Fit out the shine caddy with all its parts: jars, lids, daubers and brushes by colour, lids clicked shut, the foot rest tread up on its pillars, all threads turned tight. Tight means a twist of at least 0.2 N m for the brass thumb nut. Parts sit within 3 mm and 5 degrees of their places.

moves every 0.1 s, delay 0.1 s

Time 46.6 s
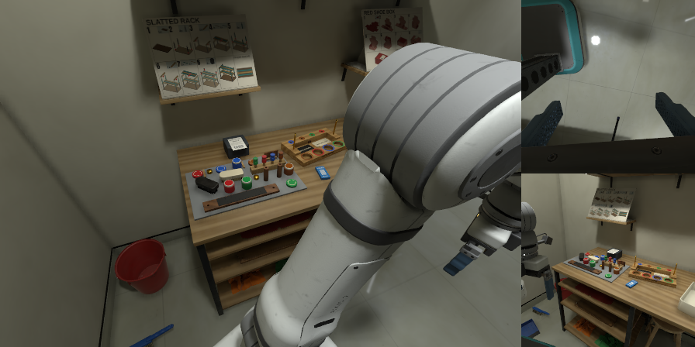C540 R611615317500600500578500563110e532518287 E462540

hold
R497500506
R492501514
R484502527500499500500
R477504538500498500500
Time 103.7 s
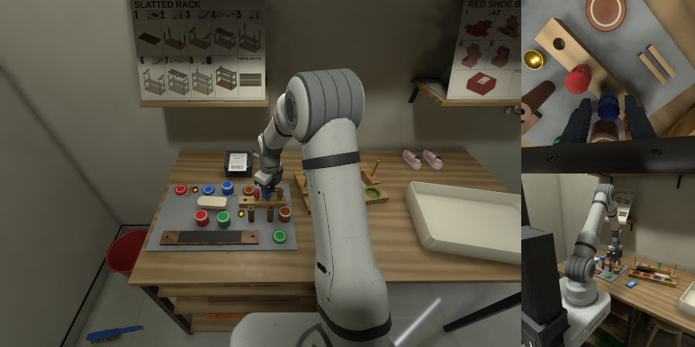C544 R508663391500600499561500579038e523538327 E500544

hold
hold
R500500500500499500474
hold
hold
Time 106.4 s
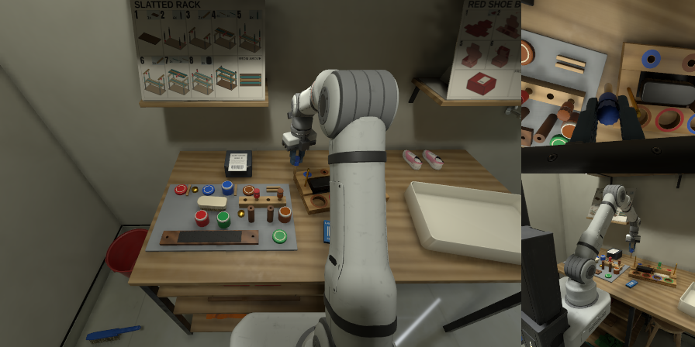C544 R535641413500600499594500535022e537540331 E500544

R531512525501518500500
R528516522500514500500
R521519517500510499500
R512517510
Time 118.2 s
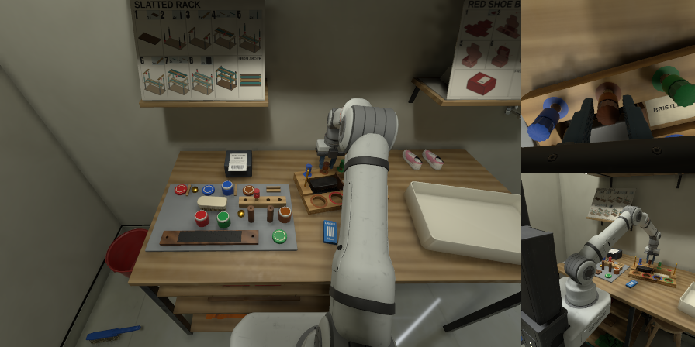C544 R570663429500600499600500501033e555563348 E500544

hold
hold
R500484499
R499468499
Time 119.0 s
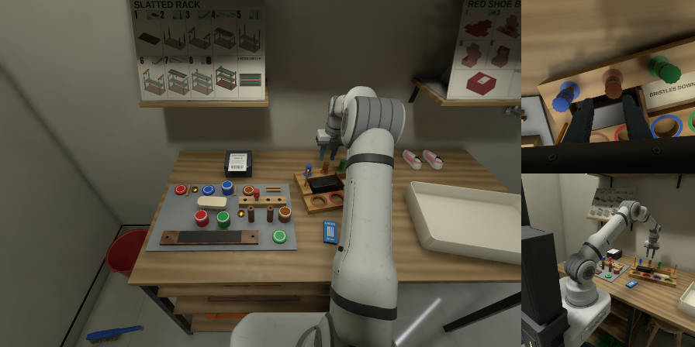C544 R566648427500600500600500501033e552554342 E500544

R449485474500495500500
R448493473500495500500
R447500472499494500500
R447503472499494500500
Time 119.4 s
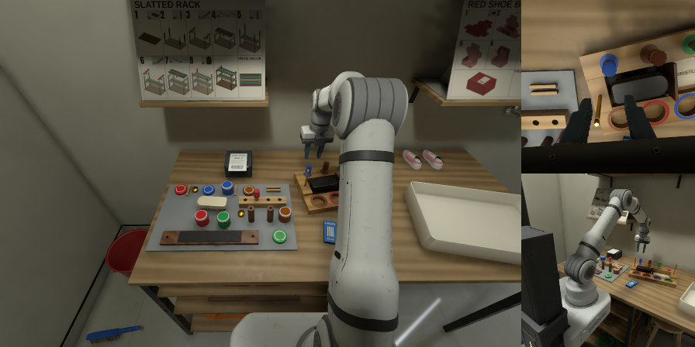C544 R548640418500600500600500508037e543542333 E500544

R447506473500494500500
R447507473500494500500
R447508472500494500500
R447509473500494501500
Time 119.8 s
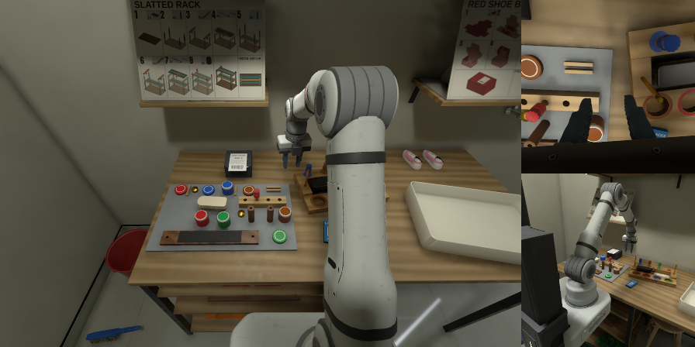C544 R526642406501600500599499516037e533536326 E500544

R449510474500495501500
R452510475499496500500
R459513478499497500500
R468515484500497501500
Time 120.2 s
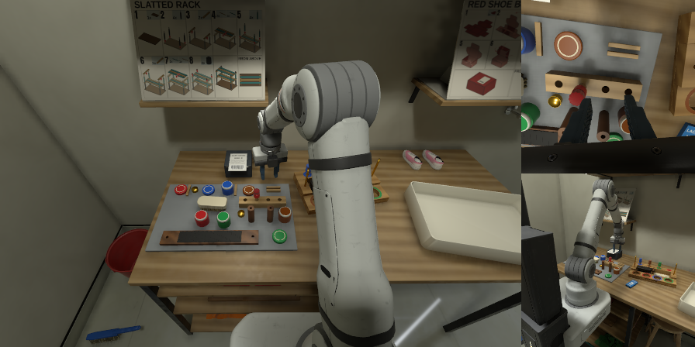C544 R506646395501600500597499523037e524534322 E500544

R481516490
R491513495
R497508498
R499503500500500500500
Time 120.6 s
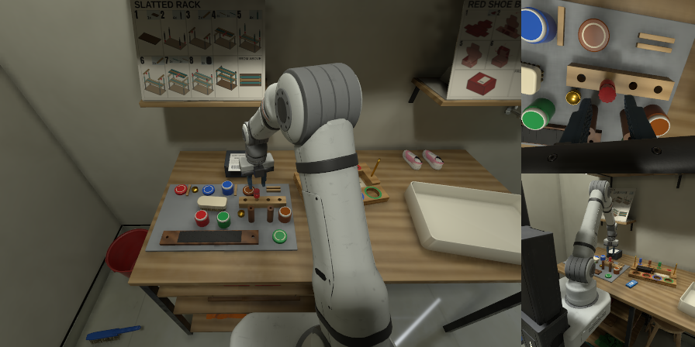C544 R497652391500600500597500526037e519535322 E500544

hold
hold
R501509500
R501518500
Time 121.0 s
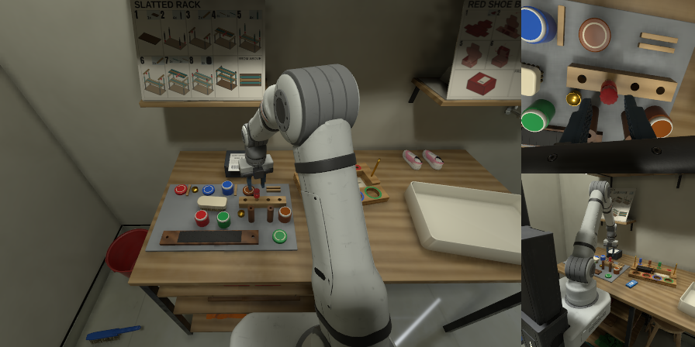C544 R496653391500600500597500526037e519535322 E500544

R501524500
R500521501
R500517500
R500511500
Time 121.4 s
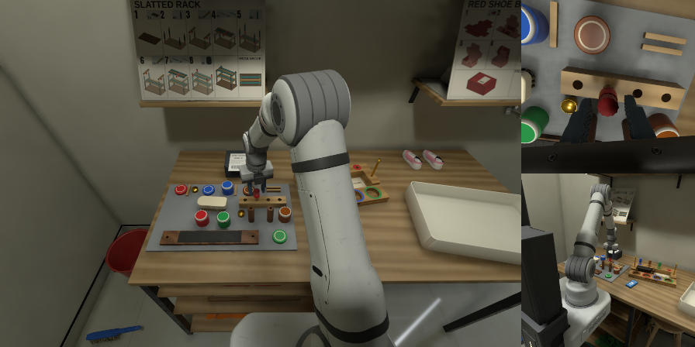C544 R497661391500600500597500526037e518539326 E500544

R500506500
hold
hold
R500500500500500500475
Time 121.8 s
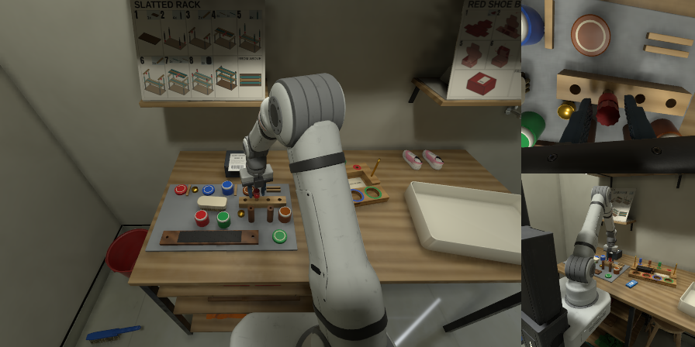C544 R496664391500600500597500526037e517540328 E500544

hold
hold
hold
hold
hold
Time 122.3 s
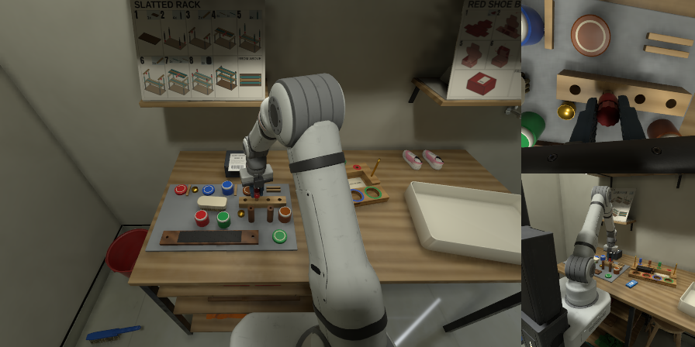C544 R496664391500600500597500526023e517540328 E500544

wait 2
R500493499
R500486499
R500476500
R500469500
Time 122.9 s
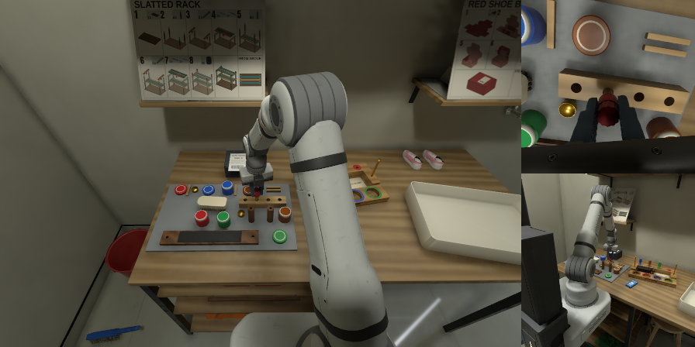C544 R496662391500600500597500526022e518539326 E500544

R503457502
R508449503
R517448506500501500500
R526453510499502500500
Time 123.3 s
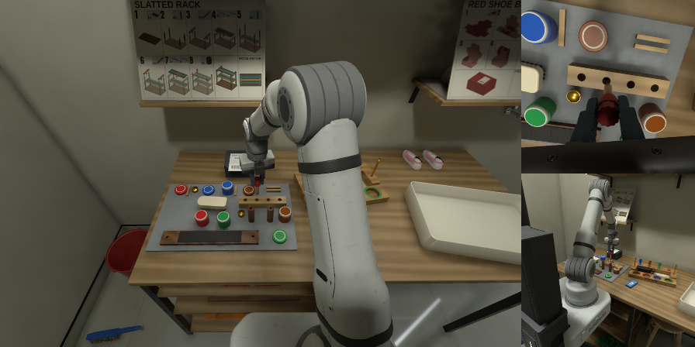C544 R498646391500600500597500526022e521533319 E500544

R536461515499503500500
R543469518500503500500
R549478519500504499500
R551484520500504499500
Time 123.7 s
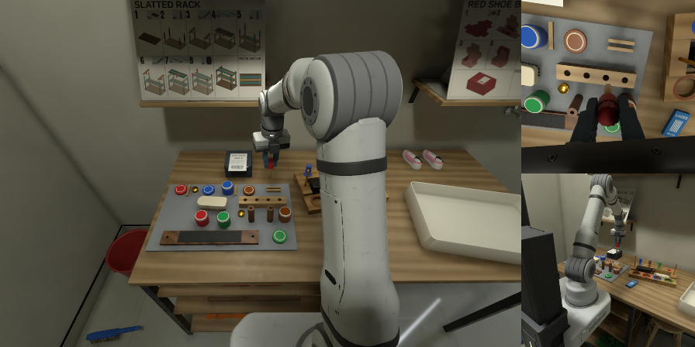C544 R511629397500600500597500523022e528529316 E500544

R552491521500505500500
R553496522500505500500
R553500521500505500500
R553502521500505499500
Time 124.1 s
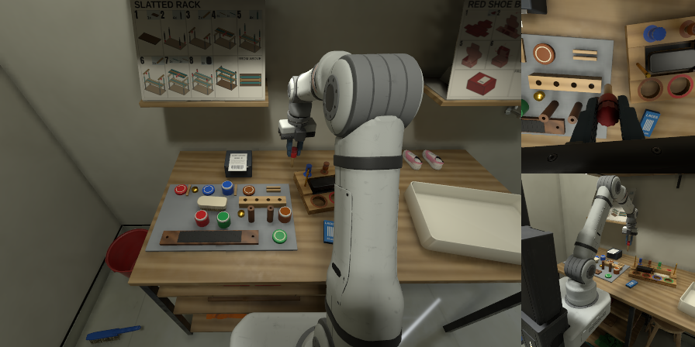C544 R532625405500600499599500516022e536531320 E500544

R553504521501506499500
R553506522501506499500
R552508522500506500500
R552509521500505500500
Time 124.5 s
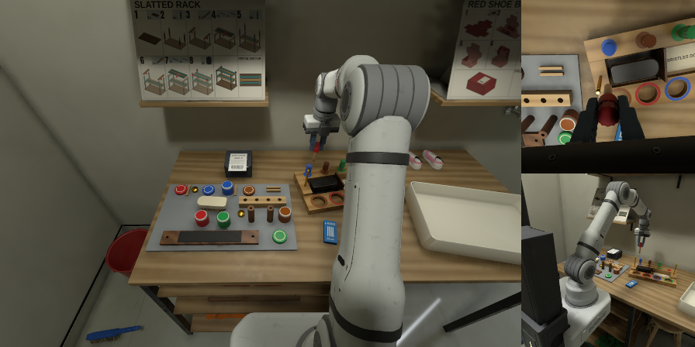C544 R553626414500600500600500508022e545537327 E500544

R552510521500505500500
R552511521501505499500
R551513521501505499500
R551514521500505500500
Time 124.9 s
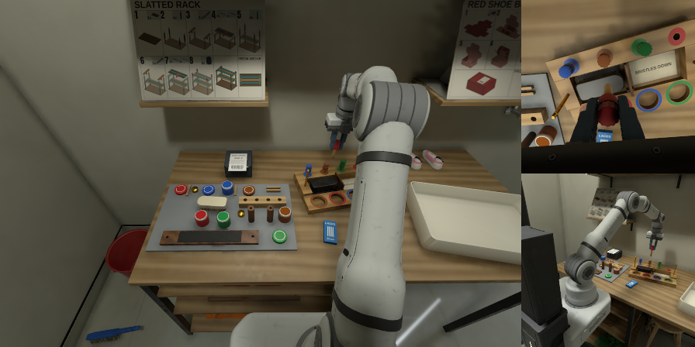C544 R574630423500600499600500501022e555547336 E500544

R551516520500505500500
R550519520500504500500
R545523518501503499500
R539527516501503499500
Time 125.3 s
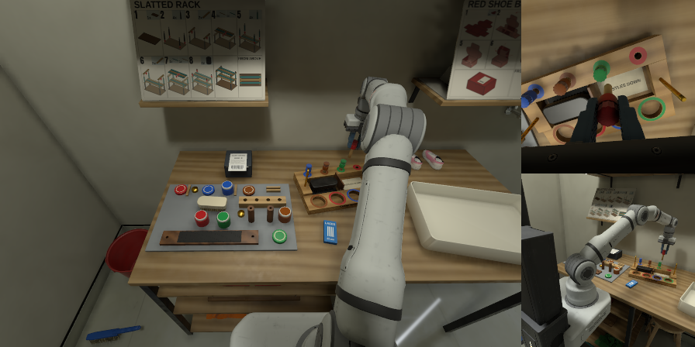C544 R594637431500600499600500495022e566563345 E500544

R529529512
R519528508500501500500
R509521504
R503515501
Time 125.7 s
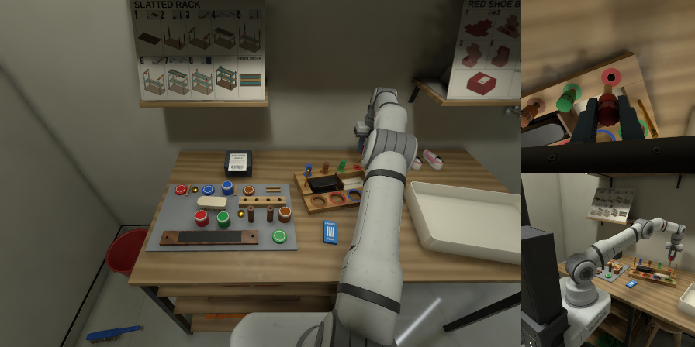C544 R607648437500600500600500492022e573580350 E500544

R500507500
hold
hold
hold
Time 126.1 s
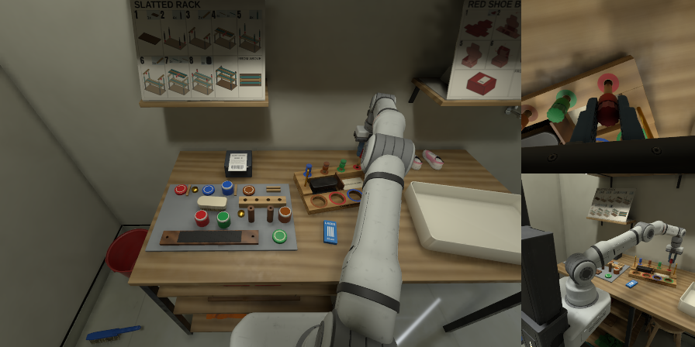C544 R608652437500600500600500492022e574583351 E500544

hold
R500506500
R500512500
R500517500
R500517500
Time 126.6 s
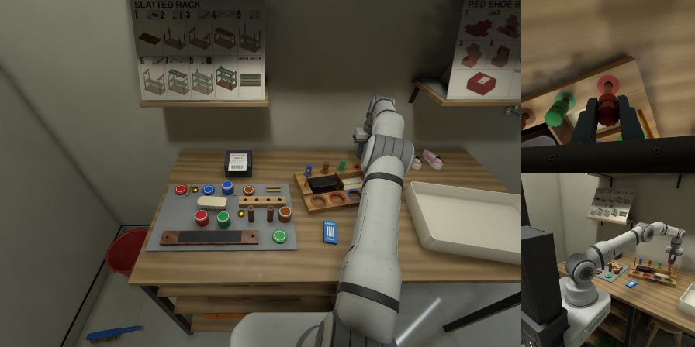C544 R608655437500600500600500492022e574583351 E500544

R500517500
R500515500
R500512500
R500508500
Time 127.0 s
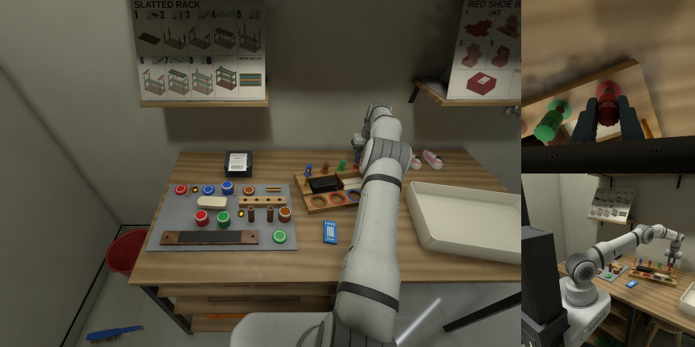C544 R608662437500600499600500492022e574586352 E500544

hold
hold
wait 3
R500500500500500500511
hold
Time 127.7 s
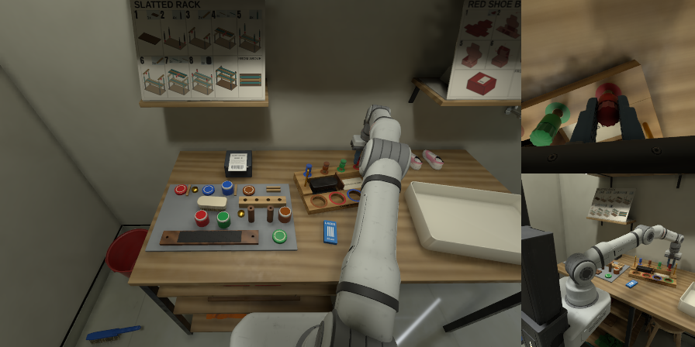C544 R608663437500600500600500492022e575587352 E500544

hold
hold
hold
hold
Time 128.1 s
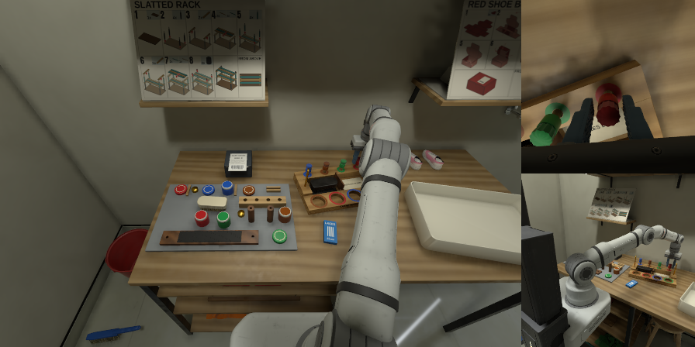C544 R608664437500600500600500492033e575587353 E500544

hold
hold
hold
hold
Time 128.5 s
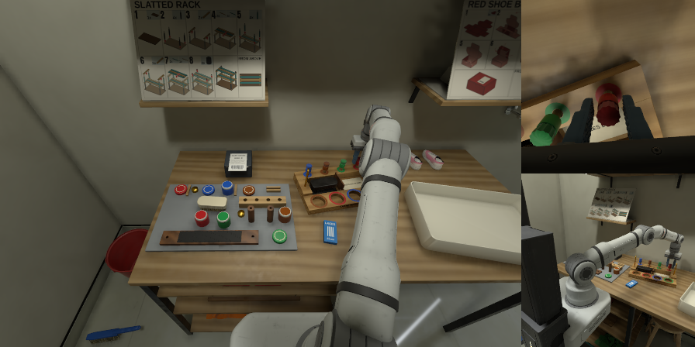C544 R608664437500600500600500492033e575587353 E500544

hold
hold
hold
R500485499
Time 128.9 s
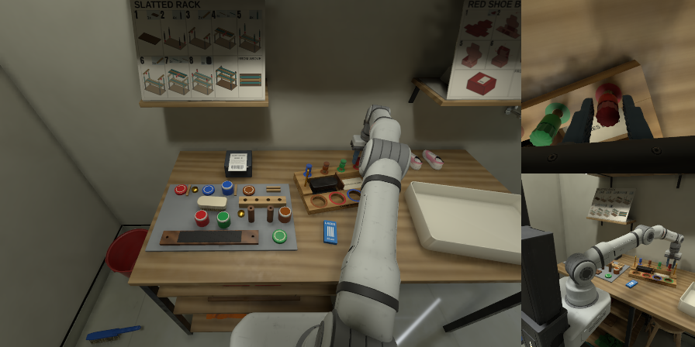C544 R608664437500600500600500492033e575587352 E500544

R499469499
R492454497501499500500
R482453494500497500500
R467459490500493500500
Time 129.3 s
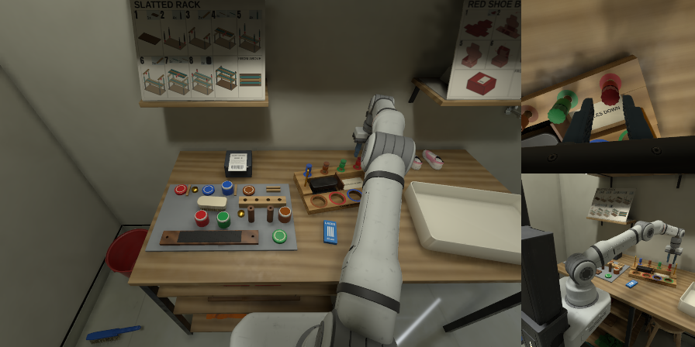C544 R606651437500600500600500493033e573581351 E500544

R455471485500490500529
R448482483500488500500
R445490482500486500500
R444497482499485500500
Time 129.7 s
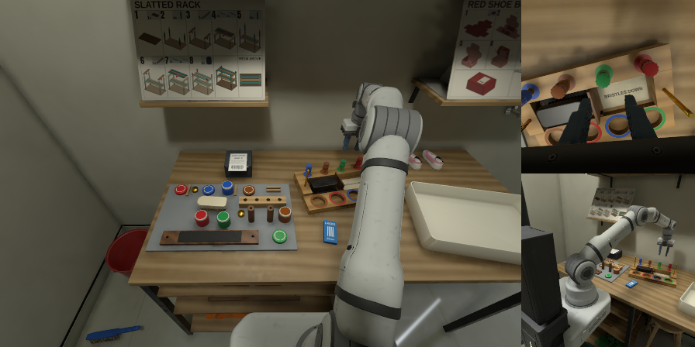C544 R588640431500600500600500507043e564562345 E500544

R444501482499484500500
R445503482500483500500
R445505482500483500500
R445506482500482500500
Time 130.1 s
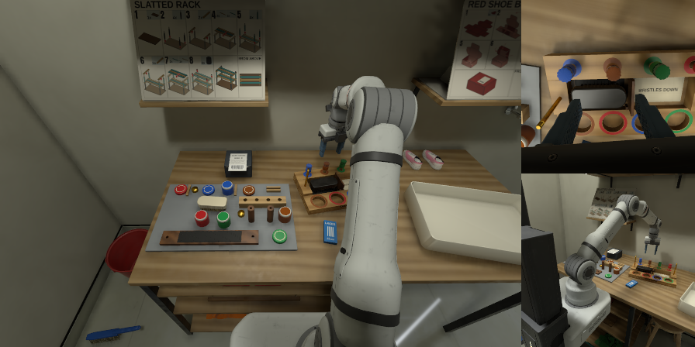C544 R566641423501600500596499529062e553549338 E500544

R444507482499481501500
R444507482499481501500
R445507482500481500500
R445507482500481500500
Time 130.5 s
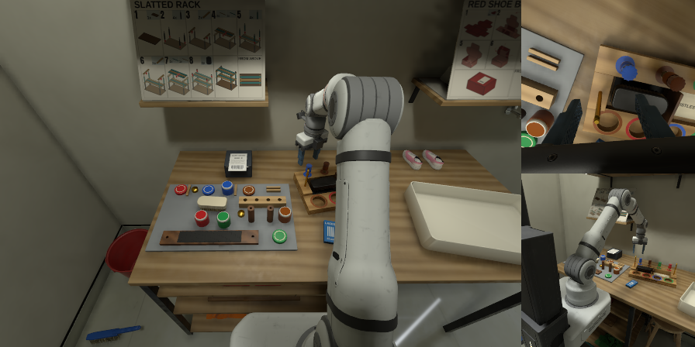C544 R543644416500600500585500553062e542543334 E500544

R445507482500481500500
R445507483500481501500
R444506483500480501500
R444507482500480500500
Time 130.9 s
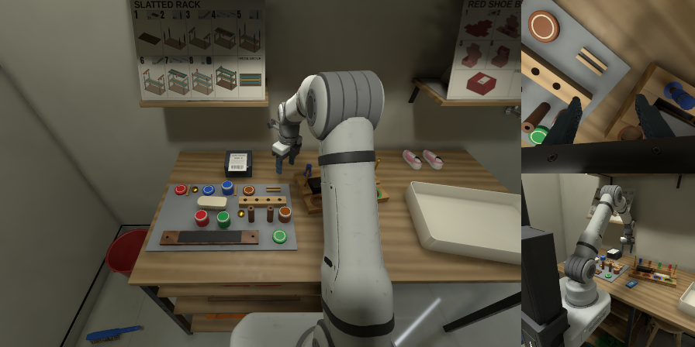C544 R521647409500600500567499574062e532540330 E500544

R444507482500481500500
R445507482500482500500
R445506482499482501500
R445507482499483501500
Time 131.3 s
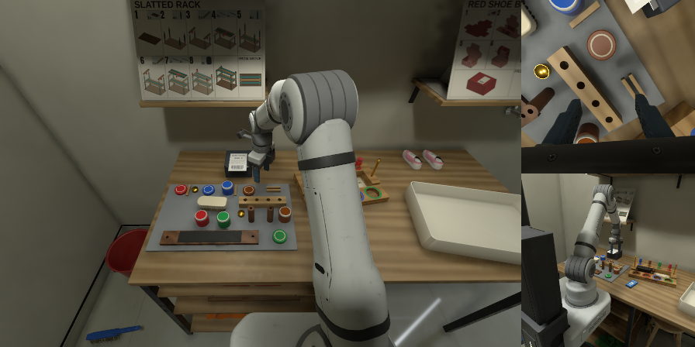C544 R498649401501600500545499589062e521539327 E500544

R445507482500483500500
R445507482500484500500
R444507482500485500500
R446508483500487501500
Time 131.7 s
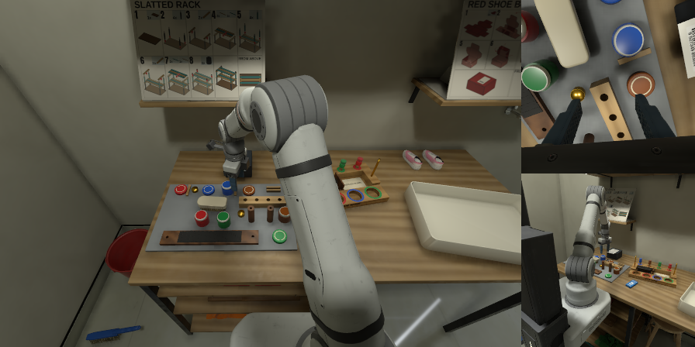C544 R476652394501600500524500597062e511540325 E500544

R450509483500488501500
R458511486500491501500
R467513490500493500500
R480515494
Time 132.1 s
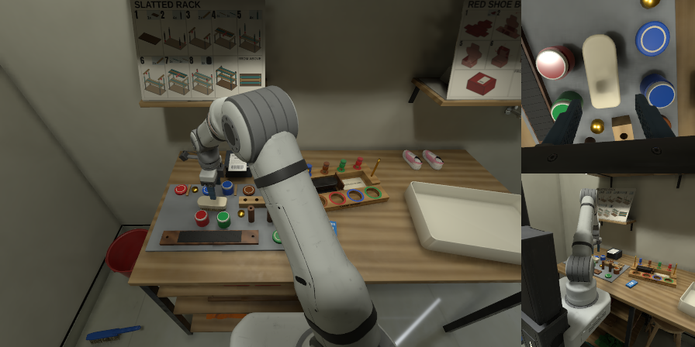C544 R457656388500600500509500600062e500544324 E500544

R491513497
R498508499
hold
hold
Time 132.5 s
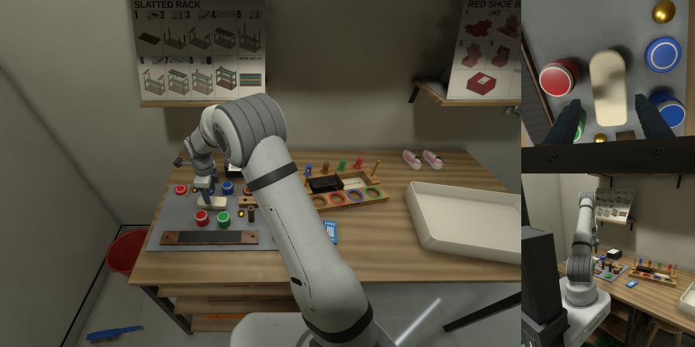C544 R453661386501600500506500600062e496547325 E500544

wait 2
R500508500
R500517501
R501523501
R501521501
